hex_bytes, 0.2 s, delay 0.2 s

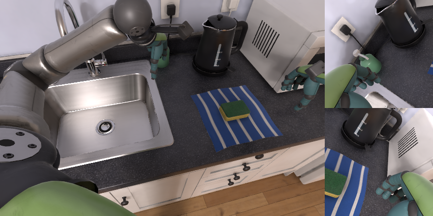R 385 396 357, 0 100 -1, 2 1 100, 65, tips 15 7 124, 21 87 126, 4 87 125, -12 86 122, -27 92 108. L -13 354 449, 0 100 0, -27 0 -96, 81, tips 15 -1 126, 21 -95 126, 4 -100 125, -12 -100 122, -28 -99 105. Camera 1445, 0 78 62, 100 0 0

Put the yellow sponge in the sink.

62280091B81280B6797887FF8808037FF7D98008007F18018008008008017F47FFA027D29438008008000F98008008008008008008008008008008008007FA7E97F9
